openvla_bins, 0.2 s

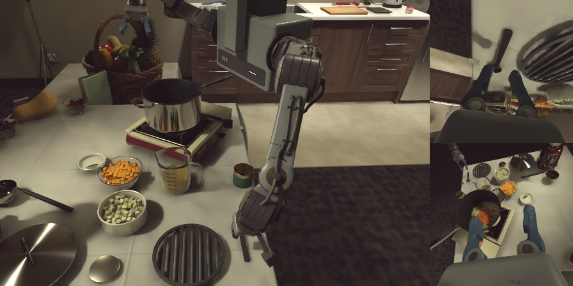R -268 -377 1023, 3 94 -33, -99 -2 -14, 72. L 72 215 736, -7 51 86, -99 8 -13, 28. Base. Camera 669, 1 -82 -57

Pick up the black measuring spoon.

128 128 128 128 128 128 255 128 130 128 128 129 128 99 128 128 128
